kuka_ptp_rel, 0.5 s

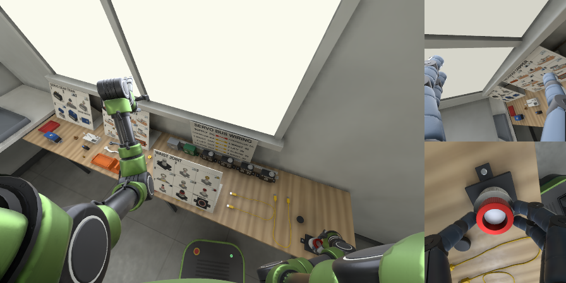R joints 71 -11 85 35 -48 120, 234 -525 797, -1 0 -100, -87 48 1, 45, tips 0 -32 145, 12 30 146, -12 30 147. L joints 20 29 108 0 -111 0, 695 444 1285, 86 31 -41, -38 -14 -91, 126, tips 0 75 145, 12 -74 147, -12 -74 147. Torso joints 785. Base. Camera 106 8 1781, 59 6 -81, 11 -99 0

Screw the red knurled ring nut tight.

R: PTP_REL {A1 1.42, A2 9.93, A3 -10.12, A4 -2.37, A5 -36.02, A6 -45.58}
R: GRIP(48.0)
R: SET_thumb({thumb_x 0.0, thumb_y -1.0, thumb_z 0.0})
R: SET_index({index_x 0.0, index_y 1.0, index_z 0.0})
R: SET_middle({middle_x 0.0, middle_y 0.9, middle_z 0.0})
